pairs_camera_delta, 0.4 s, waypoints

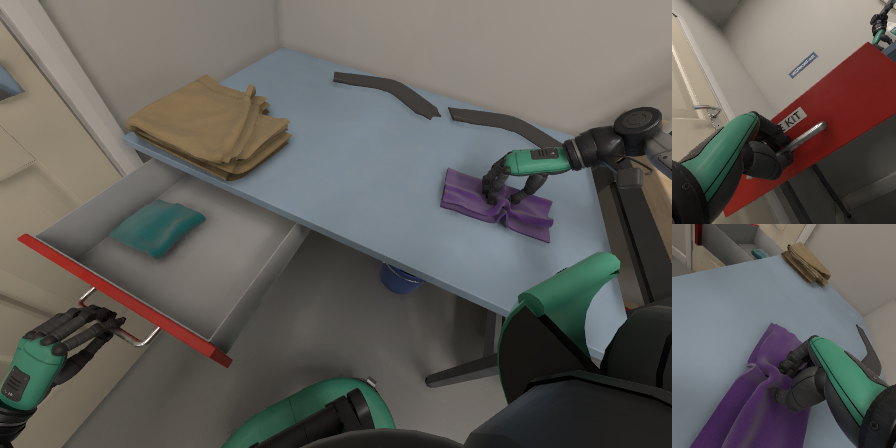R 356 -56 567, -14 60 79, -93 -36 11, 18, tips 15 24 125, 21 56 127, 4 59 125, -12 54 122, -27 66 110. L -397 177 457, 32 -35 88, -30 84 44, 0, tips 17 -42 123, 24 -53 124, 4 -53 124, -13 -56 121, -27 -56 109. Base. Head -25 42. Camera 1207, 9 -59 -80

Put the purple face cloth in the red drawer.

R: position x=+1 y=+3 z=+4 rotation rx=-0.2 ry=+0.2 rz=+0.0 grip=-18 thumb thumb_x=+0 thumb_y=+5 thumb_z=+0 index index_x=+0 index_y=-9 index_z=-2 middle middle_x=+0 middle_y=-8 middle_z=+0 ring ring_x=+0 ring_y=-6 ring_z=-1 little little_x=+0 little_y=-10 little_z=+0 | L: position x=+1 y=+0 z=-1 rotation rx=-0.6 ry=+1.1 rz=-0.5 thumb thumb_x=+5 thumb_y=-33 thumb_z=-18 index index_x=-5 index_y=+15 index_z=-7 middle middle_x=+0 middle_y=+2 middle_z=-1 ring ring_x=+1 ring_y=+3 ring_z=-1 little little_x=+1 little_y=+6 little_z=-2 | base forward=+0 left=+0 turn_left=+0.0
